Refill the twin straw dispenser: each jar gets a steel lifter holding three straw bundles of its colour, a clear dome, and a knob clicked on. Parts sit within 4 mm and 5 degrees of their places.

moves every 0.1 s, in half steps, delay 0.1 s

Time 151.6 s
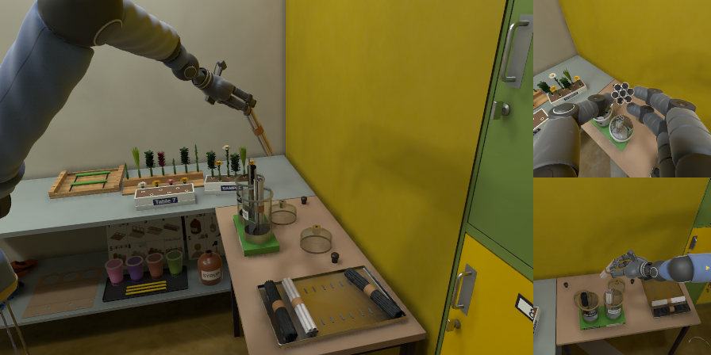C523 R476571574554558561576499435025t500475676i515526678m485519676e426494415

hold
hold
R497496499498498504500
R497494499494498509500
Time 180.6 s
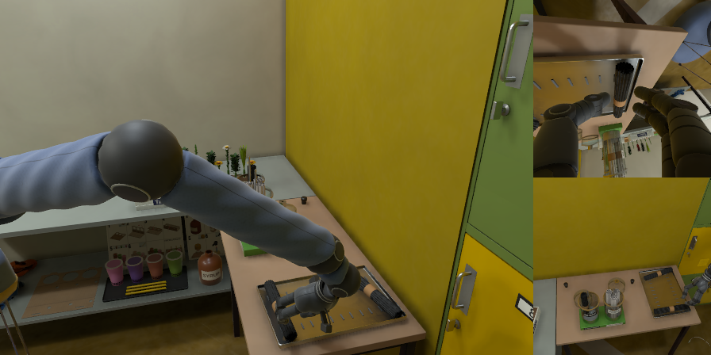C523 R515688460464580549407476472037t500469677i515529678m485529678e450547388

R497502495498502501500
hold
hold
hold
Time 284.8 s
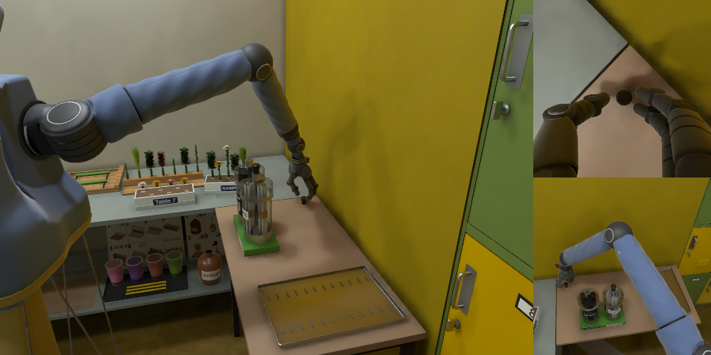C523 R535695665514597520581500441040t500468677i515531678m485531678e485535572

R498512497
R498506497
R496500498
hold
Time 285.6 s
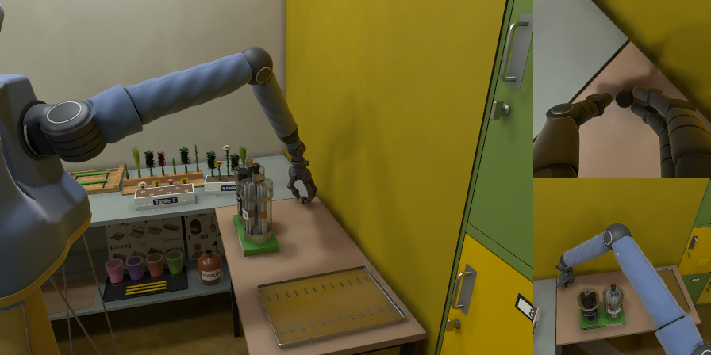C523 R536699665514597520581500441026t500475677i515524678m485524679e485538574

Rt500505498i500496498m500496498
Rt500513494i500491495m500490495
Rt500520490i500485493m500484493
Rt500521490m500484493
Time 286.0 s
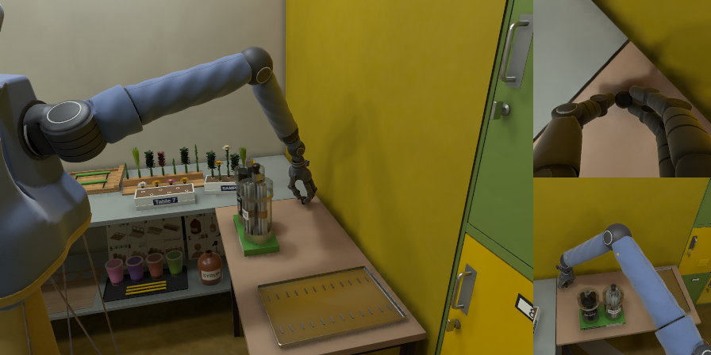C523 R536699665514597520581500441019t500479676i515521678m485520678e485538574

Rt500521491i500483494m500483493
hold
hold
R497484499
R496470498
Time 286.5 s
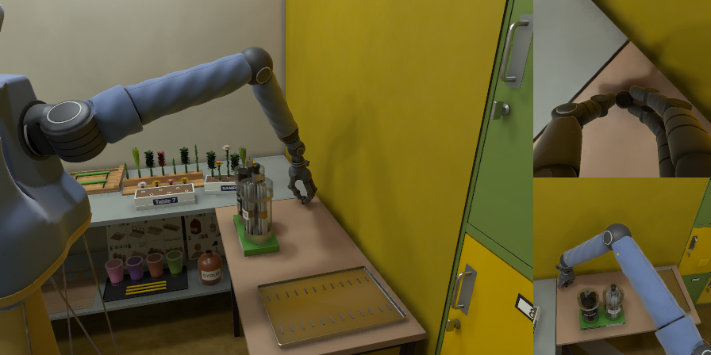C523 R536699665514597520581500441018t500480676i515521677m485520678e485538574

R494448494
R490432487
R482414486e503454470
R476402480e501444464
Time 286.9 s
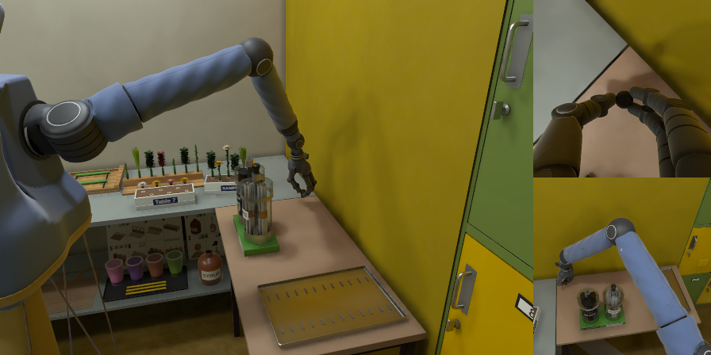C523 R534688663514597520581500441018t500480676i515521677m485520678e485531570

R469396472e498436459
R463394467497500499500e496432455
R455400462497498499500
R450404458
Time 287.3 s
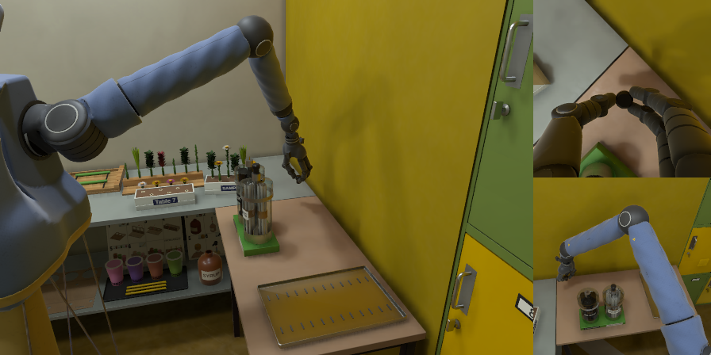C523 R528667657515597520581500442018t500480676i515521677m485520678e485515558

R446408451497500499500
R441406447497500499500
R436410443
R433414441
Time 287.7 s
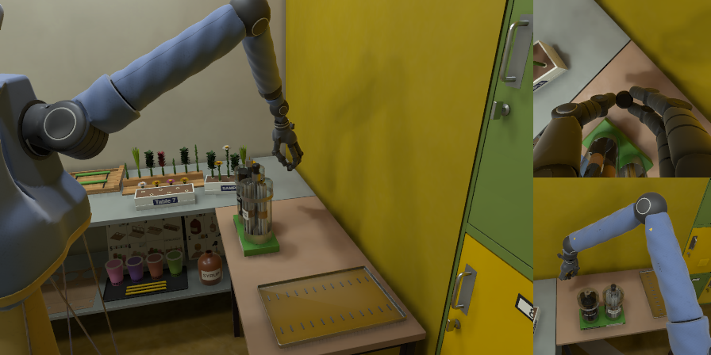C523 R517648647515597520582499442018t500480676i515521677m485520678e483500544

R430418437497500499500
R428422437
R427426435
R426428433496498500500
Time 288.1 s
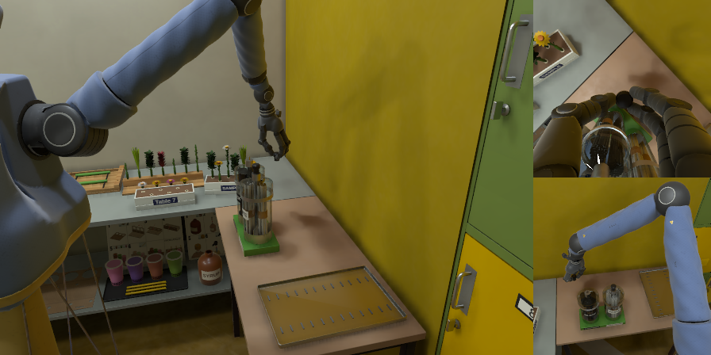C523 R502632634516597520582498442018t500480676i515521677m485520678e479486528

R423436433
R422442431e487474430
R429456436e510504425
R439466444e511508439
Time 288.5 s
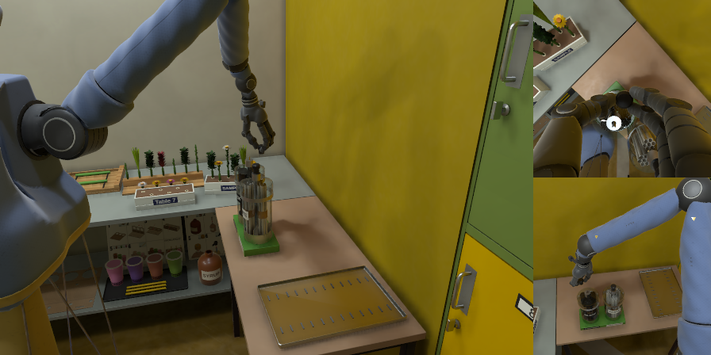C523 R487619620516597519582498443018t500480676i515521677m485520678e474476513

R452480457498500501500e504500465
R462488469e498496482
R475494483
hold
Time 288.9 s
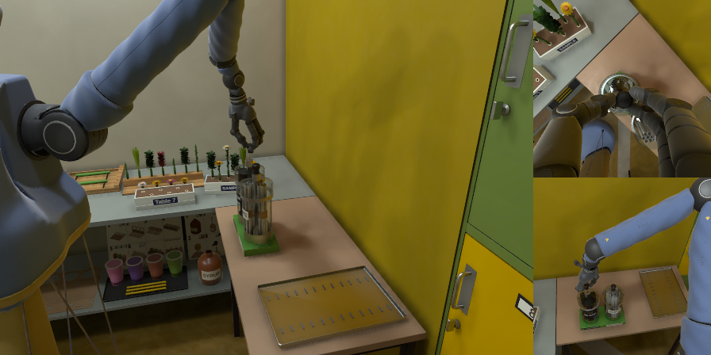C523 R478616612516597519582498443018t500480676i515521677m485520678e474476503

hold
hold
R498500497
R496504498
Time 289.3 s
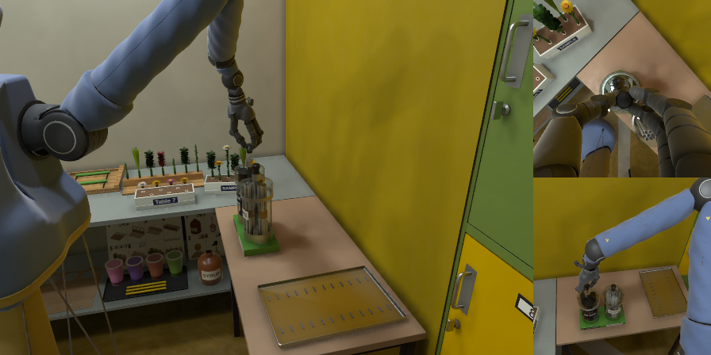C523 R477616612516597519582498443018t500480676i515521677m485520678e474476502

R496508498
R496510498
R498512497502500499500
R498514497
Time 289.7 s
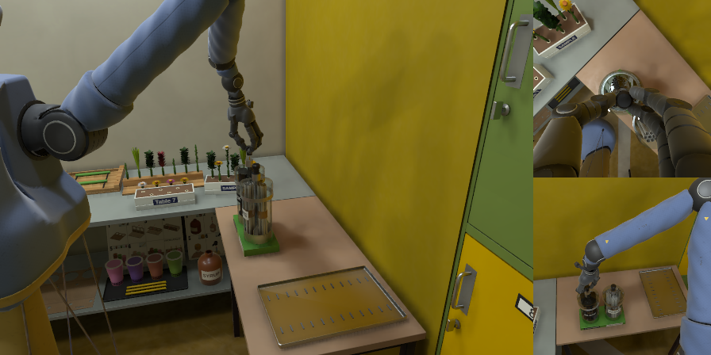C523 R477619612516597519582498443018t500480676i515521677m485520678e475477503

R496514498
R497512499
R497508499
R496504498t500515494i500487496m500487495
